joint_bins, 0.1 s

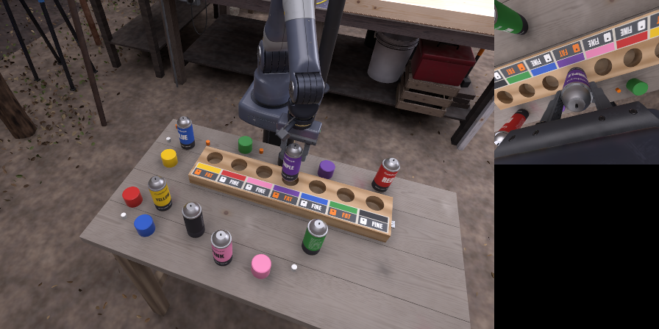R joints -28 24 102 0 54 27, 392 172 167, 0 -1 -100, 1 -100 1, 51. Torso joints 554. Base. Camera 1019 262 820, -62 -23 -75, -37 93 2

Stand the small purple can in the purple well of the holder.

127 129 129 128 126 129 97 128 128 128 128
